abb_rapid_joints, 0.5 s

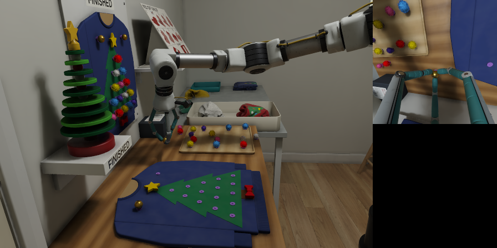R joints 74 22 -64 54 -132 96 151, 721 -206 898, 12 -27 -96, 58 80 -15, 16, tips 0 -14 199, 12 7 199, -13 8 199. Torso joints 386. Base. Camera 466 717 1281, 17 -93 -32, -98 -16 -6
MoveAbsJ [73.8,22.0,-64.0,54.5,-131.8,96.2,150.6], vmax, fine, tool0;
g_MoveTo 16.4;
Set_thumb [0.0,-14.0,198.8];
Set_index [12.2,6.9,199.2];
Set_middle [-13.5,8.1,199.3];
Set_torso [386.1];
Set_base [0.0,0.0,0.0];

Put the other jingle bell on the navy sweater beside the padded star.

MoveAbsJ [75.1,8.8,-65.7,47.9,-133.7,96.3,153.8], vmax, fine, tool0;
g_MoveTo 1.1;
Set_thumb [0.0,-7.9,197.0];
Set_index [3.3,2.9,195.2];
Set_middle [-4.5,2.1,195.3];
Set_base [0.1,0.0,0.0];
